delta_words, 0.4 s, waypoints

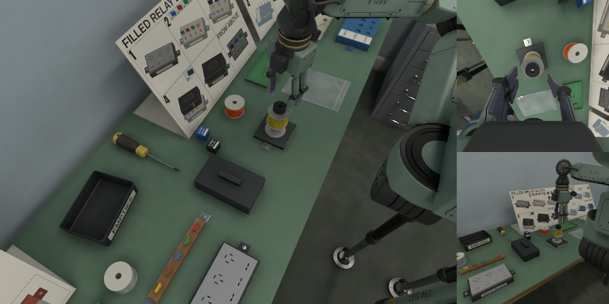R 123 539 496, 0 100 0, -70 0 71, 57. Base. Camera 694, -1 85 53, 100 1 0

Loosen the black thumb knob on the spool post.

R down 3 tipaway 0 close 1 B500500500
